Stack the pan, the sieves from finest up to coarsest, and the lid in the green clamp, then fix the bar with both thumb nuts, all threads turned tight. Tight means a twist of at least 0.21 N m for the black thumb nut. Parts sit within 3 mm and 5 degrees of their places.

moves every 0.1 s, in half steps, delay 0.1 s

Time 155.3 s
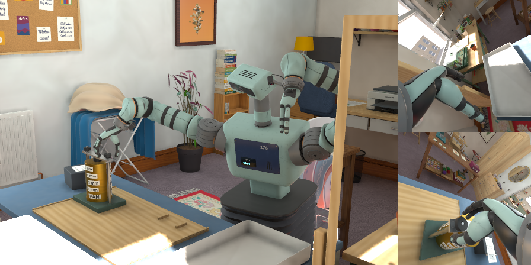C513 R413620687500600501401500489057t513506605i517577605m503574605e442591764 L563573603500600500529500596081t513510603i518411604m503410605e638563625

R503500504498414498500
R501500504498412500500
R500500502498414500500
R500500500498414500500
R500502502498414498500
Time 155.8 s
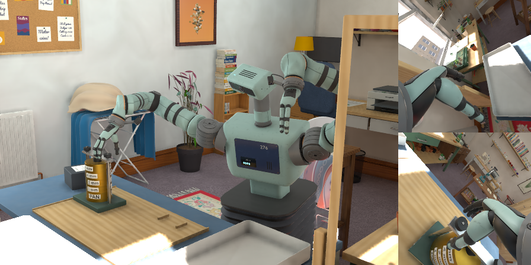C513 R413620687500600501437500422071t513498605i518581605m503581605e449587775 L563573603500600500529500596081t513510603i518411604m503410605e638563625

R502502502498420498500
R502504502498450500500
R502506502500482500500
hold
hold
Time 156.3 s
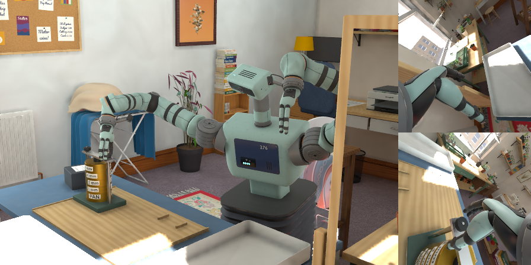C513 R413621687500600500488500401071t513498605i518581605m503581605e448588774 L563573603501600500529500596081t513510603i518411604m503410605e638563625

hold
hold
R499504486
R499504474
R499504472
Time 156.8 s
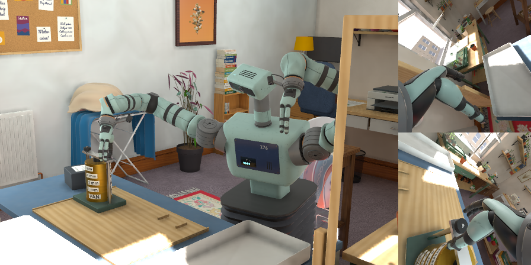C513 R413621685500600500488500401071t513498605i518581605m503581605e447588773 L563573603500600500529500596081t513510603i518411604m503410605e638563625

R502502477
R516500479
R526500477
R521502468
R505500462t501506501
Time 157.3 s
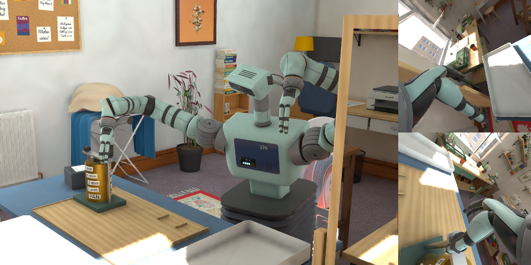C513 R415621678500600500488500401075t512493604i518581605m503581605e444590768 L563573603501600500529500596081t513510603i518411604m503410605e638563625

R486502466t500508501
R470502479t497508501
R464502503t495507501
R468502524t493503500
R484502537t496500500
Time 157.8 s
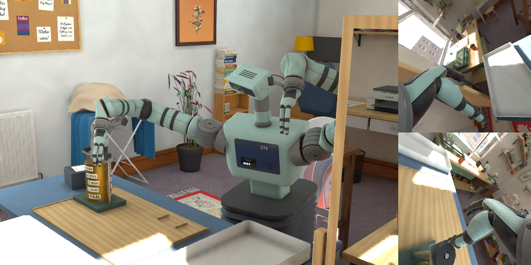C513 R409621673500600500488500401065t515504605i518581605m503581605e441593761 L563573602501600500529500596081t513510603i518411604m503410605e638563625

R502502542t496495499
R523502535t499492499
R537500522t502490499
R541500503t507491500
R540500483t510495500
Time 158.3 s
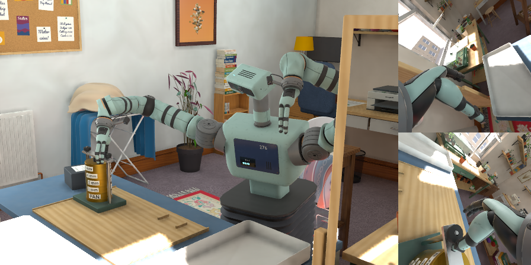C513 R412622681500600500488500401071t505498603i518581605m503581605e444590769 L563573603501600500529500596081t513510603i518411604m503410605e638563625

R524500467t510499501
R505500460t508504501
R484502466t504506501
R470504481t500507501
R466502504t496507501
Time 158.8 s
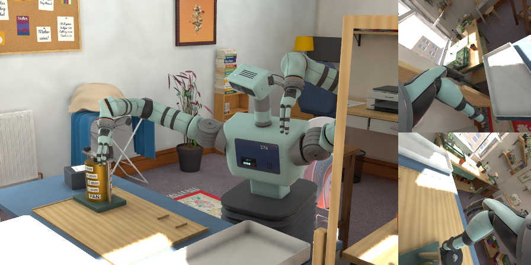C513 R413621672500600500488500401074t521494604i518581605m503581605e441593763 L563573603500600500529500596081t513510603i518411604m503410605e638563625

R469502522t494504501
R482504538t493499500
R498504545t490494500
R518506541t491487499
R534506530t496480498
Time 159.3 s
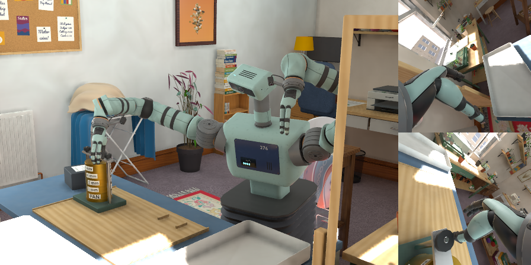C513 R408621677500600500488500401055t509513605i518581605m503581605e442592765 L563573602501600500529500596081t513510603i518411604m503410605e638563625

R542502509t503481498
R542500484t508487498
R526500467t510493499
R505502460t509499501
R484502466t507504501
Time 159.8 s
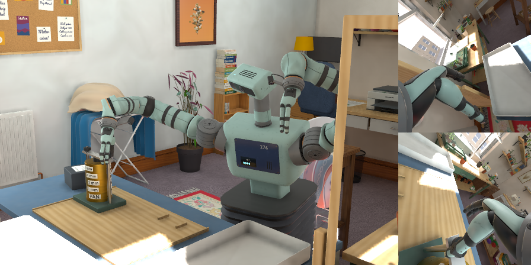C513 R415621676500600500488500401081t512487602i518581605m503581605e443591767 L563573603500600500529500596081t513510603i518411604m503410605e638563625

R470502481t501508502
R466502502t496511503
R467504522t492510503
R478506537t484507502
R490510545t479501501
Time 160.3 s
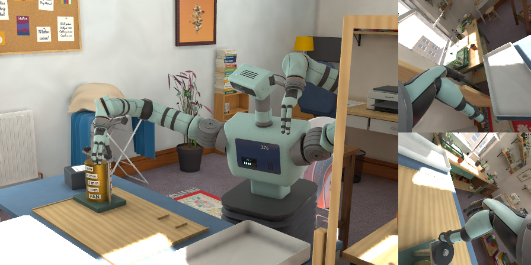C513 R410620674500600500486500401066t532503604i518581605m503581605e441594762 L564573602500600500529500596081t513510603i518411604m503410605e638563625

R506512542t476494500
R517512538t474485499
R513514540t475477498
R502514544t478470497
R493512542t476471495
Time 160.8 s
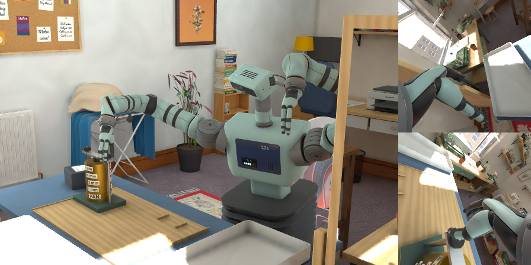C513 R414620681500600500487500401061t520508605i518581605m503581605e445590769 L564573602500600500529500596081t513510603i518411604m503410605e638563625

R497506529t489488496
R505500515t505502501
Rt510508503
hold
Rt505504502
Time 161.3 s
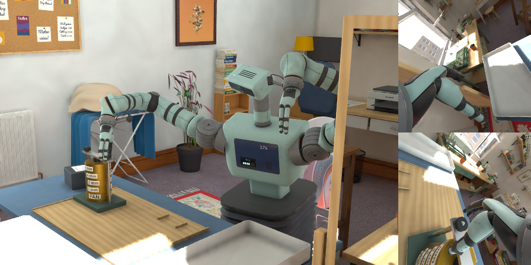C513 R413621687500600500488500401073t509495604i518581605m503581605e448587774 L563573603500600500529500596081t513510603i518411604m503410605e638563625

R502502500t502502501
R500504488
R498504476
R499502474
R504502477
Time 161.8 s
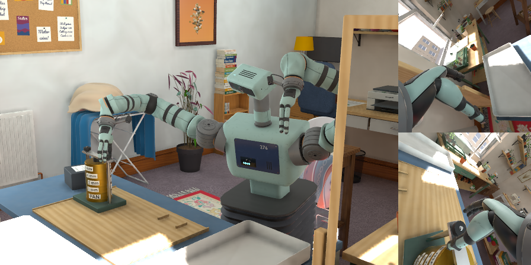C513 R412621683500600500488500401071t512498605i518581605m503581605e446589772 L563573603501600500529500596081t513510603i518411604m503410605e638563625

R514502479
R526500477
R521500468
R505502462t502507501
R486502466t500508501e483508460
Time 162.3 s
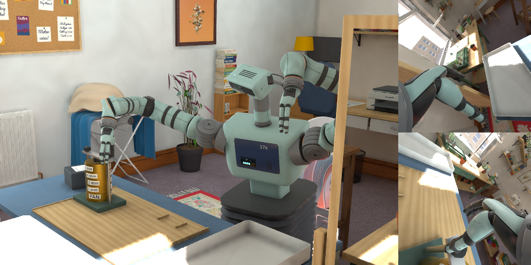C513 R415621676500600500488500401076t514492604i518581605m503581605e443591767 L563573604500600500529500596081t513510603i518411604m503410605e638563625

R470502479t498509501e486508466
R464502503t495506501e492504481
R468504524t495502500
R486502537t497497500
R504500542t498494499
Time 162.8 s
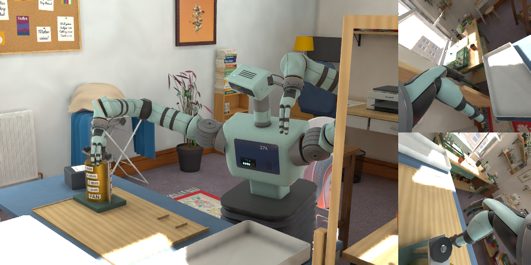C513 R408621674500600500488500401064t512505605i518581605m503581605e441593762 L563573603501600500529500596081t513510603i518411604m503410605e638563625

R522500533t501491499
R537500522t503490499
R540500505t507492499
R537500489t508496500
R526502477t508499500
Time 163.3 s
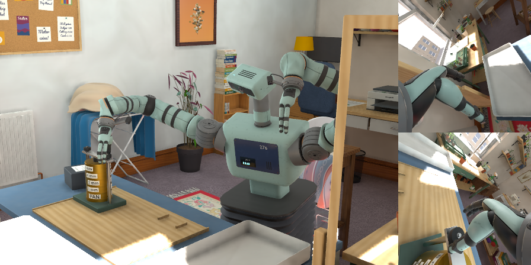C513 R414621680500600500488500401075t509494603i518581605m503581605e445590769 L563573603501600500529500596081t513510603i518411604m503410605e638563625

R513502471t505502501
R499502472t500504501
R489502475t498504501
R481502483
R474502492t495505501
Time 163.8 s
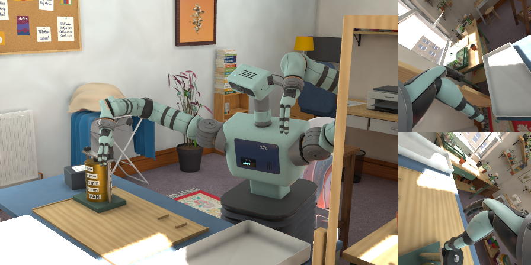C513 R414621673500600500488500401073t518495604i518581605m503581605e442592764 L563573603500600500529500596081t513510603i518411604m503410605e638563625

R472502503
R472502515t491501499
R480502526t493499499
R492502532t496497499
R504500534t499496499
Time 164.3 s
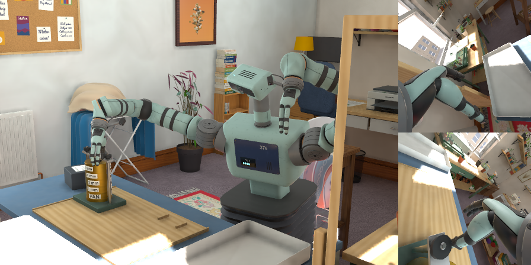C513 R407622675500600500488500401067t510501605i518581605m503581605e441593762 L563573603501600500529500596081t513510603i518411604m503410605e638563625

R517500527t503497500
R526502520t504497500
R529502513t505498500
R523500516t506499500
R514500524t507500501
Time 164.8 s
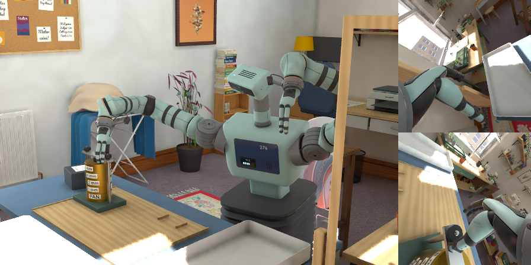C513 R412621681500600500488500401072t509496604i518581605m503581605e445590769 L563573603501600500529500596081t513510603i518411604m503410605e638563625

R507500529t503501500
R505500528t500501500
R503500518
hold
Rt499500500
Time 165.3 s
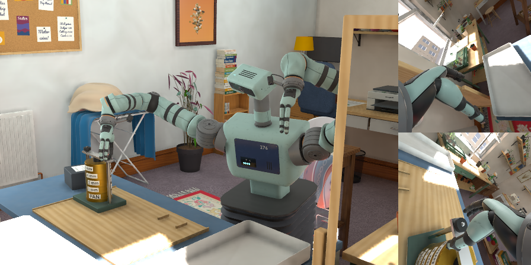C513 R413621687500600500488500401071t513498604i518581605m503581605e448588774 L563573603501600500529500596081t513510603i518411604m503410605e638563625

hold
Rt499504500i500497500m500498500
Rt500510500i500491500m500492500
Rt500513500i500488500m500488500
Rt500513500i500488500m500488500
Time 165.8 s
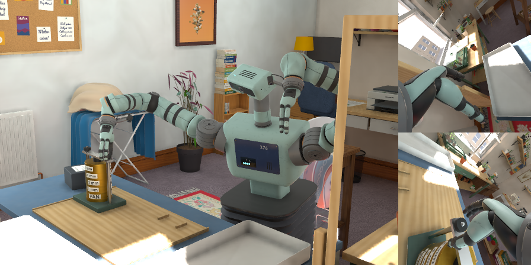C513 R413621687500600500488500401060t513504604i518575605m503576606e448588774 L563573603501600500529500596081t513510603i518411604m503410605e638563625

Rt500512500i500488500m500488500
Rt500511500i500488500m500488500
Rt500510500i500488500m500487500
Rt500509500m500489500
Rt500505500i500494500m500494500
